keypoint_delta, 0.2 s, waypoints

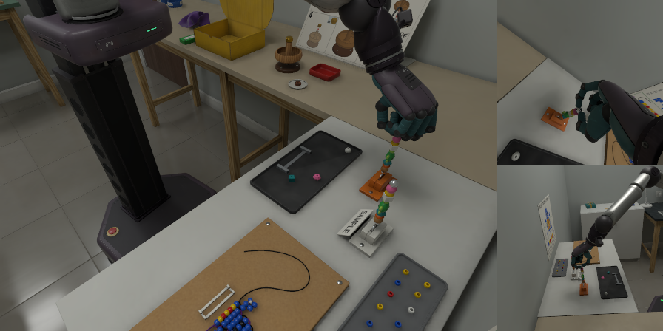R 263 340 431, 0 100 0, 68 0 -74, 0, tips 12 36 107, 25 54 108, 6 44 70, -10 41 62, -21 40 56. Camera 477, -3 68 73, 100 4 0

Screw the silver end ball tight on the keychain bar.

R501501501499500499499500499t508505496i495496496m500500500r500500499l500500500
